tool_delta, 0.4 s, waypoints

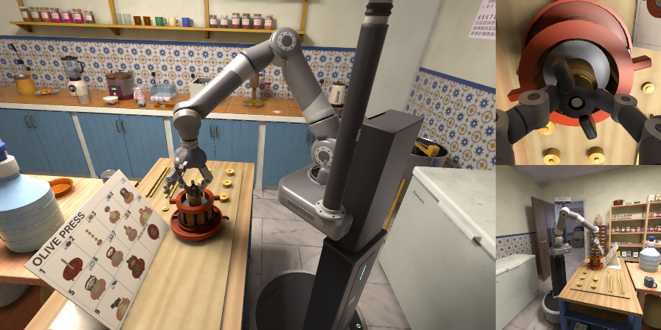R -192 554 791, -1 100 0, -99 -1 15, 28, tips 0 -29 175, 30 94 176, 0 23 177, -30 95 176. Base. Camera 758, 1 49 87, 100 -3 0

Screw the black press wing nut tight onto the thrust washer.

R499498500501500515485t500522492i500500500m500464483r500500500 B500500500
